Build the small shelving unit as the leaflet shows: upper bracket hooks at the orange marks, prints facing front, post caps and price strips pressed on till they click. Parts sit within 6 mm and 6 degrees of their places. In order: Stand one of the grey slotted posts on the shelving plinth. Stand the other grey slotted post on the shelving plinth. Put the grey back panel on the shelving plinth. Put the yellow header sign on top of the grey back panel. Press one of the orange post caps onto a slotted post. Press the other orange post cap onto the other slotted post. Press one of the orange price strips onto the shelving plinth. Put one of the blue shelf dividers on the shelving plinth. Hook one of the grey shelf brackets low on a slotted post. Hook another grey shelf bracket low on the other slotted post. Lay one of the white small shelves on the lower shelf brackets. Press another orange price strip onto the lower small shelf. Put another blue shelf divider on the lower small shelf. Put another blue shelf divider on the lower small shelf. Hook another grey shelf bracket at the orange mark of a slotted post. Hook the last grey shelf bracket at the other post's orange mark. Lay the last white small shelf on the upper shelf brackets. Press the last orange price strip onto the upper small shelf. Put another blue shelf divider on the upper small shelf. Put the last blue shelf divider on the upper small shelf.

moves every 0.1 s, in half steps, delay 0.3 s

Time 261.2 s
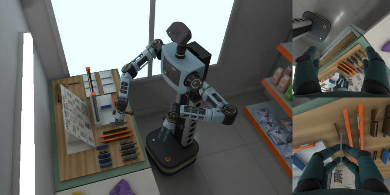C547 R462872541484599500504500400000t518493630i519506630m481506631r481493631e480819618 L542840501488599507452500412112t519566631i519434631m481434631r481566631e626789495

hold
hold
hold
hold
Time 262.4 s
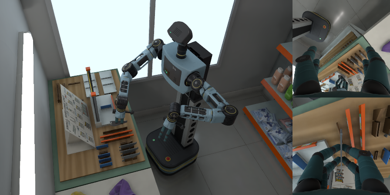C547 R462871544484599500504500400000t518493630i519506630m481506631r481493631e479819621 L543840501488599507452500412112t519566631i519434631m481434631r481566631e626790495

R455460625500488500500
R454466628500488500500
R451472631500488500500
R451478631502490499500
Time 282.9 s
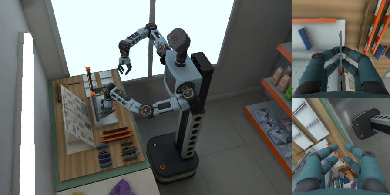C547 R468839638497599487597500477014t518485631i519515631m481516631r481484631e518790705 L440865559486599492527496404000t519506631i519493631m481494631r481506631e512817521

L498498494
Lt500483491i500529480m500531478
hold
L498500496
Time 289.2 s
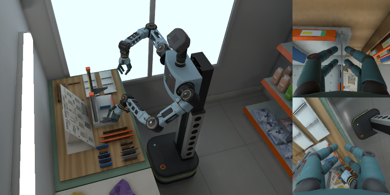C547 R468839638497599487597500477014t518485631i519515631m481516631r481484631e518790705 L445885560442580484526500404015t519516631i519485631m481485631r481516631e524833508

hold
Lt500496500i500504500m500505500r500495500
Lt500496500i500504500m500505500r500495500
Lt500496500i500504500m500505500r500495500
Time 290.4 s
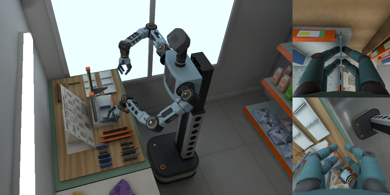C547 R468839638497599487597500477014t518485631i519515631m481516631r481484631e518790705 L444886559442580484526500403000t519508631i519492631m481492631r481508631e524834509

Lt500483490
L502490499
L502474499
L502458499
L502448499
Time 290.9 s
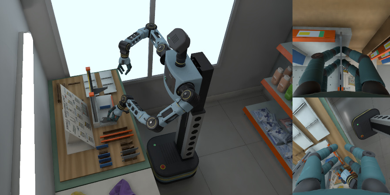C547 R468839638497599487597500477014t518485631i519515631m481516631r481484631e518790705 L444886560442580484526500403000t519506630i519493630m481494631r481507631e524834509

L502446499
L502448499
L502460499
L502476499
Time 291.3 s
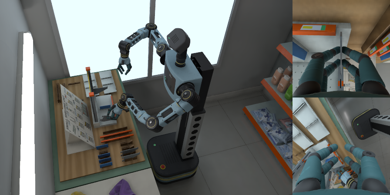C547 R468839638497599487597500477014t518485631i519515631m481516631r481484631e518790705 L444880560442580484526500403000t519506630i519493630m481494631r481507631e523832508

hold
L504494498
hold
hold
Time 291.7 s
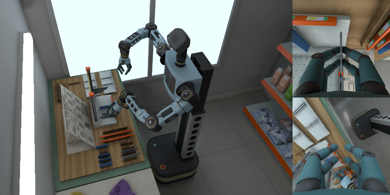C547 R468839638497599487597500477014t518485631i519515631m481516631r481484631e518790705 L444874560442580484526500403000t519506630i519493630m481494631r481507631e522830507

L499494498501500493500
L497490497505500485500
L494484496506502474500
L494482496510502466500
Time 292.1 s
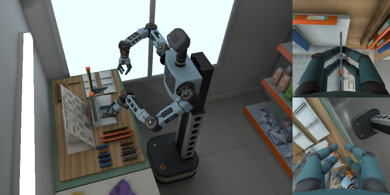C547 R468839638497599487597500477014t518485631i519515631m481516631r481484631e518790705 L444873560442580484526500403000t519506630i519493630m481494631r481507631e522830507

L494478496510504461500
L492476497511504459500
L492476497513504458500
L492476497512502460500
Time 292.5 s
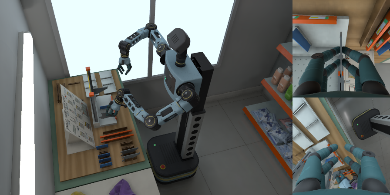C547 R468839638497599487597500477014t518485631i519515631m481516631r481484631e518790705 L443871559455588488525500403000t519506630i519493630m481494631r481507631e519827509

L485480495510502468500
L480484493508502477500
L484490494
hold
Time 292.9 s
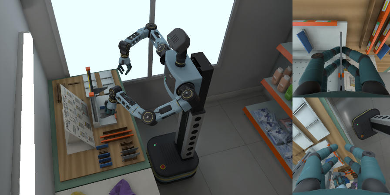C547 R468839638497599487597500477014t518485631i519515631m481516631r481484631e518790705 L442868559474596494524500403000t519506630i519493630m481494631r481507631e516823514

hold
hold
hold
L498496496
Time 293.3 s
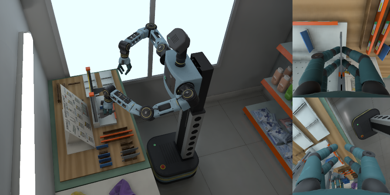C547 R468839638497599487597500477014t518485631i519515631m481516631r481484631e518790705 L440867558484599497523501403000t519506630i519493630m481494631r481507631e513818518

L496496495
L496496495
hold
hold
L502498499
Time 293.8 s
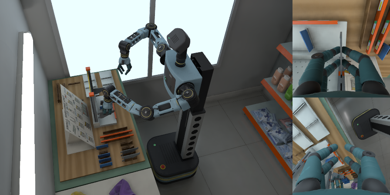C547 R468839638497599487597500477014t518485631i519515631m481516631r481484631e518790705 L439866558484599497523501403000t519506630i519493630m481494631r481507631e513818518

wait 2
L499498498
L497498497
L495498498
L495498498
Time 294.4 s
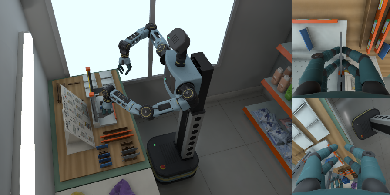C547 R468839638497599487597500477014t518485631i519515631m481516631r481484631e518790705 L438866558484599497523501403000t519506630i519493630m481494631r481507631e512818519

hold
hold
hold
hold
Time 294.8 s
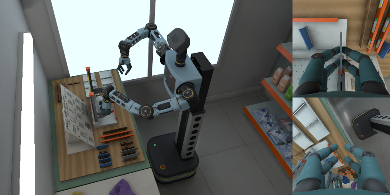C547 R468839638497599487597500477014t518485631i519515631m481516631r481484631e518790705 L437866558484599497523501403000t519506630i519493630m481494631r481507631e512817520

L497498497
L491498495
L490504496
L494510496
L498516496
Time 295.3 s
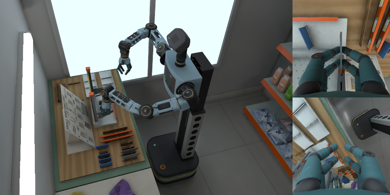C547 R468839638497599487597500477014t518485631i519515631m481516631r481484631e518790705 L437866558484599497523501403000t519506630i519493630m481494631r481507631e512816520

L501518497
hold
L504506498
hold
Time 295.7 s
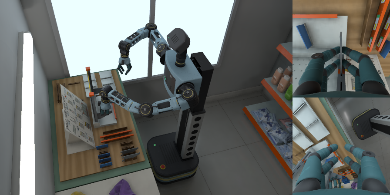C547 R468839638497599487597500477014t518485631i519515631m481516631r481484631e518790705 L435868557484599497523501403000t519506630i519493630m481494631r481507631e511816522

hold
hold
Lt500490495i500518490m500519490r500481490
Lt500498500i500503499m500503499r500497499
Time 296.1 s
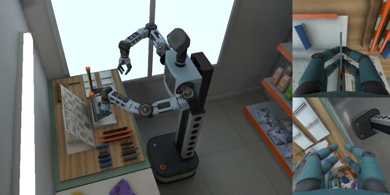C547 R468839638497599487597500477014t518485631i519515631m481516631r481484631e518790705 L435869557483599497523501403000t519506630i519493630m481494631r481507631e512816522

Lt500502500i500498500m500498500r500502500
Lt500503500i500496500m500496500r500504500
Lt500506500i500494500m500493500r500507500
L502500499t500508500i500493500m500492500r500507500
Lt500505501i500495501m500495500r500505500
hold
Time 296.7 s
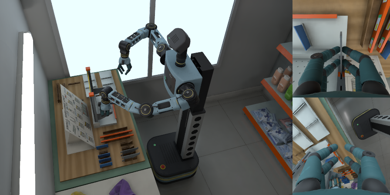C547 R468839638497599487597500477014t518485631i519515631m481516631r481484631e518790705 L435869557483599497523501403002t519509630i519491631m481491631r481509631e512816522

L504490498
L508470499
L511450500
L513442499e492478486
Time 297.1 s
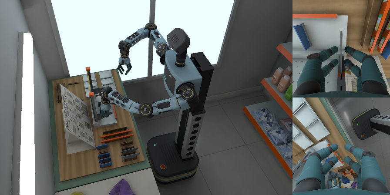C547 R468839638497599487597500477014t518485631i519515631m481516631r481484631e518790705 L435870557484599497523501403014t519515631i519485631m481485631r481515631e512816522

L513448499
L508466499
L506482500
hold
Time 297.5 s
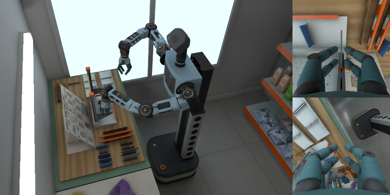C547 R468839638497599487597500477014t518485631i519515631m481516631r481484631e518790705 L436863557483599497523501403015t519515631i519484631m481485631r481516631e511815520

hold
hold
R492510506502508499500t500491500i500509500m500509500r500491500 L516478487500504500500
R480522515502516499500t500479500i500521500m500521500r500479500 L530454474500508500500
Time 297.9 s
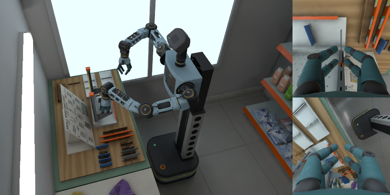C547 R468839638497599487597500477014t518485631i519515631m481516631r481484631e518790705 L436859557483599497523501403015t519515631i519484631m481485631r481516631e511813519

R465536525503528497500t500468500i500532500m500532500r500468500 L550432453499514498500
R454546535503538497500t500464500i500537500m500537500r500463500 L567420437499522498500
R448554541505542496500t500474499i500528499 L582422422499528498500
R442558544506546498500 L594432413499534498500e544484382
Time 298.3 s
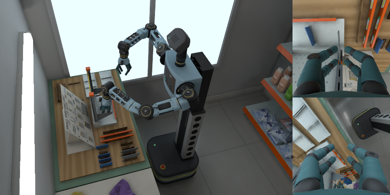C547 R466841640497599488596499472038t518472632i519527632m481527632r481473631e517790705 L439855555483599498520501402015t519515631i519484631m481485631r481516631e511813516

R442560544506548498500m500507499 L602450407498538496500e556468370
R441560546506548498500 L609466403498540494500e570470373
R441562546507548497500 L612484399498542494500e585482382
R441562546507548497500 L614494398500544494500e599496394
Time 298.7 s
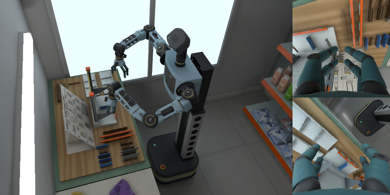C547 R457850646498599490587497450100t518441631i519558631m481558632r481442632e515793704 L452843544482598500505501400015t519515631i519484631m481485631r481516631e517814500

R441562544507548497500 L614502398498544494500
R441560544506548500500 L614506398498546494500
R441560544506546500500 L614506398498546494500
R441560546506546500500 L614506398498546494500
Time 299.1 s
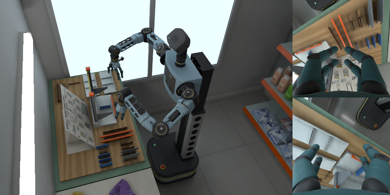C547 R447860654498600494570497429102t518440631i519559631m481559631r481441631e511798701 L469840528484599503481500402015t519515631i519484631m481485631r481516631e530810479

R443560545507546497500 L614504398498544496500
R446556542506544498500 L612502399498544496500
R454546535506536498500 L613496401500542496500
R466536527504528500500 L608490405498538496500
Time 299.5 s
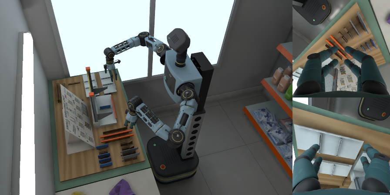C547 R436870661499600497549498413102t518440631i519559631m481559631r481441631e506804698 L487841511486599506457499410015t519515631i519484631m481485631r481516631e551809466

R479522517504518500500 L595486417498532496500
L576484433498524496500
L549488458
L525494477499508498500
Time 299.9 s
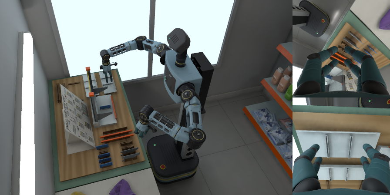C547 R429879667501600499530499405102t518440631i519559631m481559631r481441631e500811691 L506840494489599508436499423015t519515631i519484631m481485631r481516631e582796459

L510498492
hold
R502498499
hold
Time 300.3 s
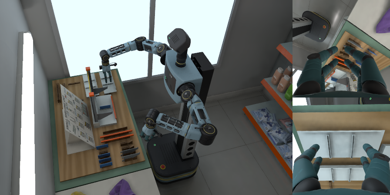C547 R428879668501600500528500404102t518440631i519559631m481559631r481441631e500811691 L512839489490599509431500427015t519515631i519484631m481485631r481516631e590790460

hold
hold
L503500501
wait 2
R502516499
R501536502498500501500
R501552502
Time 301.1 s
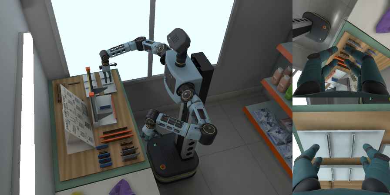C547 R428879668500600500528500404102t518440631i519559631m481559631r481441631e500811691 L512839489491599509431500428015t519515631i519484631m481485631r481516631e590790460

R501556502499500503500
R503548501
R503536501
R503520501
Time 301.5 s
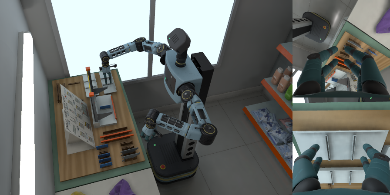C547 R428884668501600500528499404102t518440631i519559631m481559631r481441631e499813690 L512839489491599509431500428015t519515631i519484631m481485631r481516631e590790460

hold
R502502499
Rt500506500i500494500m500495500r500505500
Rt500512500i500488500m500489500r500512500
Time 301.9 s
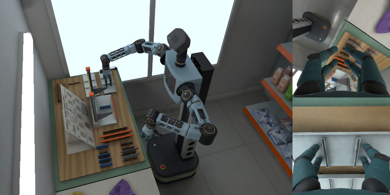C547 R428890668500600499529500404102t518440631i519559631m481559631r481441631e499815689 L512839489491599509431500428015t519515631i519484631m481485631r481516631e590790460

Rt500512500i500488500m500489500
Rt500505500i500495500m500489500r500511500
Ri500495500m500496500r500505500
Ri500499500m500499500r500499500
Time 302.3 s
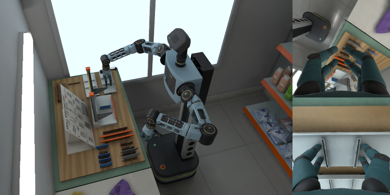C547 R428891668500600500529500404090t518447631i519553631m481554631r481446631e499816689 L512839489491599509431500428015t519515631i519484631m481485631r481516631e590790460

Rt500505501i500493501m500495501r500506501
Rt500508501i500489501m500491501r500510501
Ri500490501r500511501
hold
R502498499
R502482499
R502464499
R501448502
R503446501
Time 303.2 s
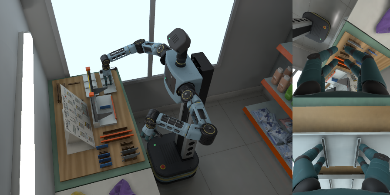C547 R428890668500600500528500404083t518450631i519550631m481550631r481450631e499815689 L512839489491599509431500428015t519515631i519484631m481485631r481516631e590790460

R502460499
R502476499
hold
hold
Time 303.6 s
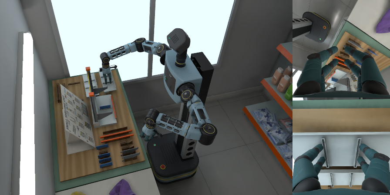C547 R428884668499600500528500404083t518450631i519550631m481550631r481450631e500813690 L512839489491599509431500428015t519515631i519484631m481485631r481516631e590790460

hold
hold
R498476505
R490450508500502500500
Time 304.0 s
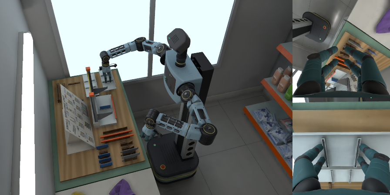C547 R428882668500600499529500404083t518450631i519550631m481550631r481450631e500812691 L512839489491599509431500428015t519515631i519484631m481485631r481516631e590790460

R483416511
R479392511500502500500
R477378497500504500500
R479374476
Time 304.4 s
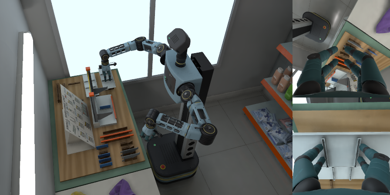C547 R427877669500600500528500404083t518450631i519550631m481550631r481450631e500811691 L512839489491599509431500428015t519515631i519484631m481485631r481516631e590790460

R486390441500504500500e466478475
R495410409
R503438384500502500500
R511460370500502500500
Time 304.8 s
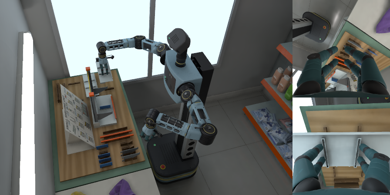C547 R423858667499600499526500404083t518450631i519550631m481550631r481450631e497807690 L512839489491599509431500428015t519515631i519484631m481485631r481516631e590790460

R515478364500502500500
R516488363
R518494362
R520500362498502501500
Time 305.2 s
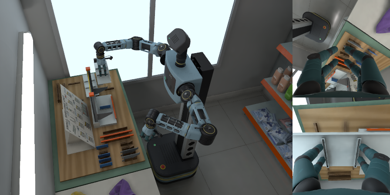C547 R423848649499600500525500403083t518450631i519550631m481550631r481450631e491806684 L512839489491599509431500428015t519515631i519484631m481485631r481516631e590790460

R525504362
R525510362
R525512364
R526516366e471510415
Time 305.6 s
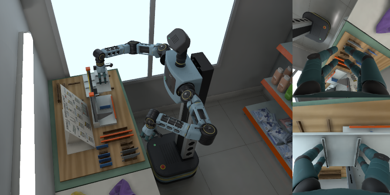C547 R425848626499600500524500403083t518450631i519550631m481550631r481450631e485809675 L512839489491599509431500428015t519515631i519484631m481485631r481516631e590790460

R525518373e475506415
R519518386
R506526415
R493530447
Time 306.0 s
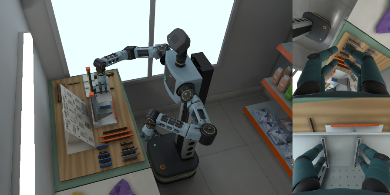C547 R429850604499600500523500403083t518450631i519550631m481550631r481450631e480812662 L512839489491599509431500428015t519515631i519484631m481485631r481516631e590790460

R489524474
hold
hold
R501500502
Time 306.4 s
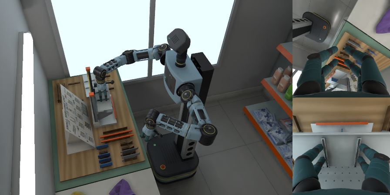C547 R430855590499600500523500403083t518450631i519550631m481550631r481450631e477813650 L512839489491599509431500428015t519515631i519484631m481485631r481516631e590790460

hold
hold
R501504502
R499510503
R497516503
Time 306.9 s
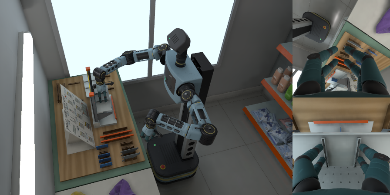C547 R429856589499600499523500403083t518450631i519550631m481550631r481450631e477813648 L512839489491599509431500428015t519515631i519484631m481485631r481516631e590790460

R496516502
hold
R501504502
hold
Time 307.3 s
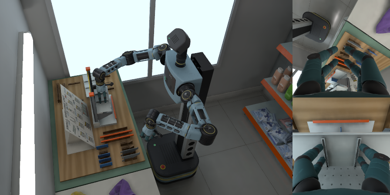C547 R428858589499600499523500403083t518450631i519550631m481550631r481450631e477814648 L512839489491599509431500428015t519515631i519484631m481485631r481516631e590790460

hold
hold
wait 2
R502498504
hold
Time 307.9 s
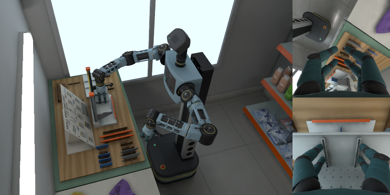C547 R428859589499600499523500403083t518450631i519550631m481550631r481450631e478814648 L512839489491599509431500428015t519515631i519484631m481485631r481516631e590790460

hold
R502500504
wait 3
R501504502
R501510502
R501516502
R503518501
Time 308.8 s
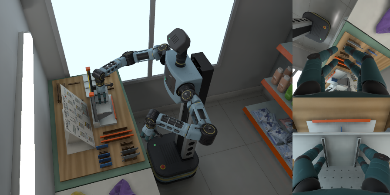C547 R428859589499600499523500403083t518450631i519550631m481550631r481450631e478814648 L512839489491599509431500428015t519515631i519484631m481485631r481516631e590790460

hold
R503506501
hold
hold
